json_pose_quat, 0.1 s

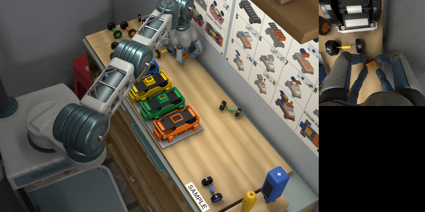R 618 188 44, 15 8 -98, 74 -66 6, 42, tips 0 -31 158, 30 0 158, 0 30 157, -30 0 158. Base. Camera 51 -813 1135, 26 57 -78, 91 -42 0
{"arm": {"position": [0.618, 0.188, 0.044], "rotation": [0.004, -0.908, -0.410, -0.087], "gripper": 0.042, "thumb": [0.000, -0.031, 0.158], "index": [0.030, 0.000, 0.158], "middle": [0.000, 0.030, 0.157], "ring": [-0.030, 0.000, 0.158]}, "base": [0.000, 0.000, 0.000]}

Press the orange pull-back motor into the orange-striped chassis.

{"arm": {"position": [0.619, 0.188, 0.042], "rotation": [0.005, -0.908, -0.410, -0.087], "middle": [0.000, 0.031, 0.158], "ring": [-0.031, 0.000, 0.158]}}
